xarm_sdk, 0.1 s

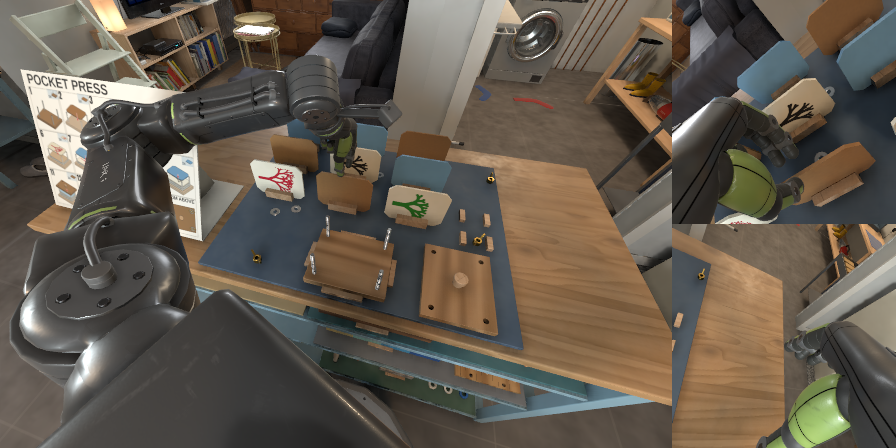R 458 -158 296, 0 0 -100, 100 0 0, 96, tips 15 -12 123, 21 106 124, 4 106 125, -13 107 122, -28 104 102. L 445 309 134, 0 0 -100, -93 -37 0, 17, tips 15 -30 124, 24 -62 125, 6 -63 125, -10 -40 65, -21 -39 59. Base. Head 38 50. Camera 82 48 482, 51 39 -77, 61 -79 0
right.set_servo_cartesian([457.5, -158.1, 295.9, -179.9, 0.0, 90.0])
right.set_gripper_position(850)
right.move_thumb(14.9, -12.0, 123.1)
right.move_index(21.1, 105.6, 124.2)
right.move_middle(3.9, 106.3, 125.3)
right.move_ring(-12.5, 106.7, 121.6)
right.move_little(-28.1, 104.4, 102.2)
left.set_servo_cartesian([445.3, 309.2, 134.1, 179.8, -0.2, -68.4])
left.set_gripper_position(152)
left.move_thumb(15.2, -30.4, 123.7)
left.move_index(23.6, -62.4, 125.1)
left.move_middle(5.8, -62.8, 124.9)
left.move_ring(-9.7, -40.1, 65.4)
left.move_little(-20.8, -38.8, 59.1)
base.move(0.0, 0.0, 0.0)
head.move(37.6, 50.3)

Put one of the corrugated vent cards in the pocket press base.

right.set_servo_cartesian([457.4, -158.1, 295.8, -179.8, 0.0, 90.0])
left.set_servo_cartesian([446.1, 308.3, 127.9, 179.8, -0.1, -68.5])
left.set_gripper_position(173)
left.move_thumb(15.2, -29.6, 124.3)
left.move_index(23.5, -64.3, 125.0)
left.move_middle(6.8, -64.3, 125.5)
left.move_ring(-9.7, -40.2, 65.5)
left.move_little(-20.9, -38.8, 60.1)
base.move(0.1, -0.1, 0.0)
